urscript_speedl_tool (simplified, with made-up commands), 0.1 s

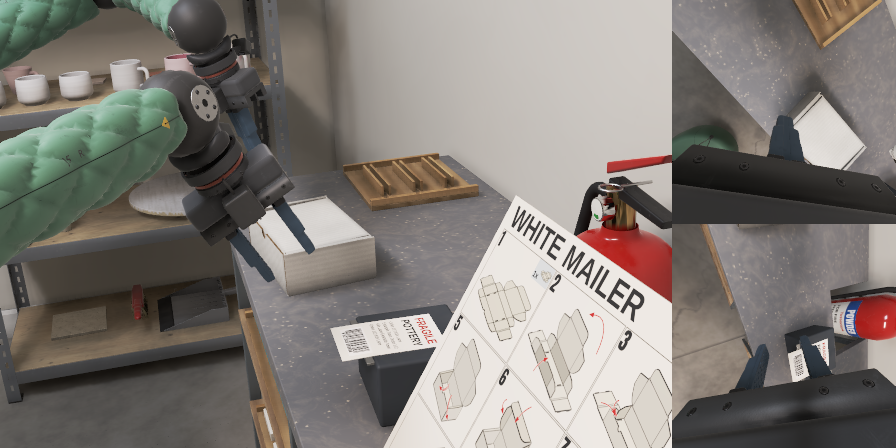R -85 380 909, 44 87 20, 85 -48 20, 45. L -162 368 1362, 29 95 14, 78 -15 -61, 0. Base. Camera 1331, -3 36 93, 100 7 0

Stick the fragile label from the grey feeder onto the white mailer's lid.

right: speedl(in_tool([-0.221, -0.023, -0.056, -0.42, 0.07, 0.10]), a=5)
right: rq_move(151)
left: speedl(in_tool([0.019, 0.047, 0.029, 0.15, -0.40, -0.57]), a=5)
left: rq_move(255)
set_base([0.000, 0.000, 0.00])
